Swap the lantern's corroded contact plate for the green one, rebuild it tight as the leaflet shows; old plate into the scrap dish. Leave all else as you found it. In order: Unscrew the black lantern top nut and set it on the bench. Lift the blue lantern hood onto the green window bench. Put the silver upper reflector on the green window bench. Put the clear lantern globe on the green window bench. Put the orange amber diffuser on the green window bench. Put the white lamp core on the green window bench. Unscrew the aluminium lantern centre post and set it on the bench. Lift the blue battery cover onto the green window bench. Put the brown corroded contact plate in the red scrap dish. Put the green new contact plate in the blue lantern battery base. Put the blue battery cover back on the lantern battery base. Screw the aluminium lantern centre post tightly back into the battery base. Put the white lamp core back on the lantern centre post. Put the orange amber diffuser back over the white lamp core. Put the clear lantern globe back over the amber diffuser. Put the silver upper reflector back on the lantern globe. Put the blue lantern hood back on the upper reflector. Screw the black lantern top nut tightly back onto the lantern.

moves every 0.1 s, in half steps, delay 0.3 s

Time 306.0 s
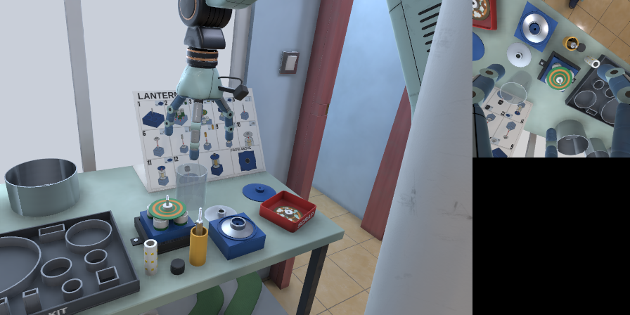C525 R489561406500600500414500448135t500425647i565537647m435538647e541465345

R546538499
R540544497500502500500
R536548498
R532552498
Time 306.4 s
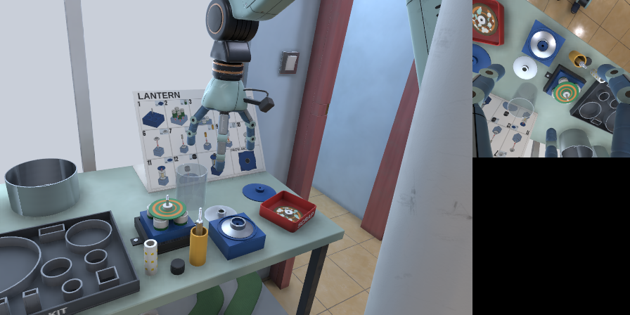C525 R500567405500600500414500449135t500425647i565537647m435538647e545463344

R528554499
R522556499
R518558500
R514558498
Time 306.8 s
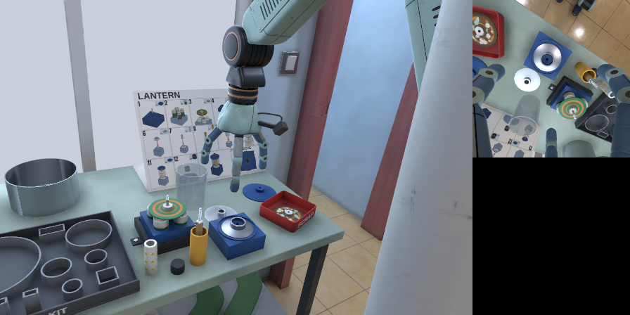C525 R508580405500600500414499449135t500425647i565537647m435538647e545465347

R512560499500502500500
R510560499
R506556499
R504550500
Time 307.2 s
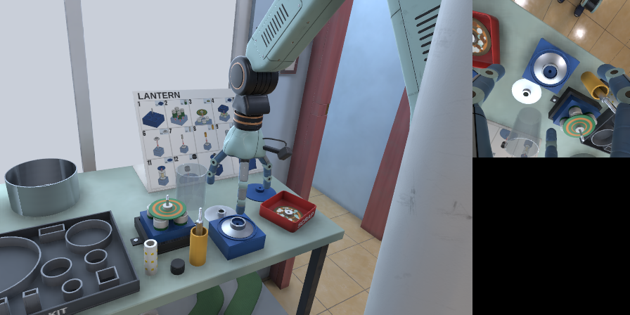C525 R511594405500600499414499450135t500425647i565537647m435538647e543468353

R502536500
R500518500
hold
hold
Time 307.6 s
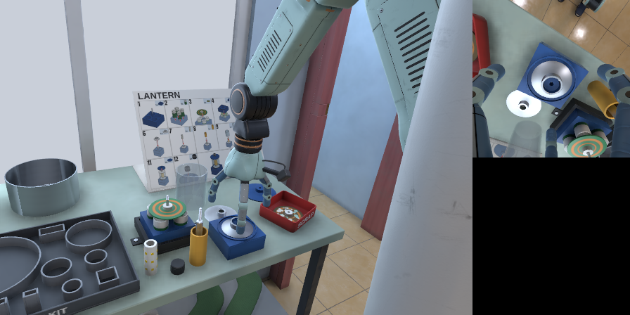C525 R512603405500600499413499450135t500425647i565537647m435538647e540472359

R500516498t500504500i498499500m502499500
R500536498t500506500i496498500m503498500
R500548500
R500552500i497498500m503498500
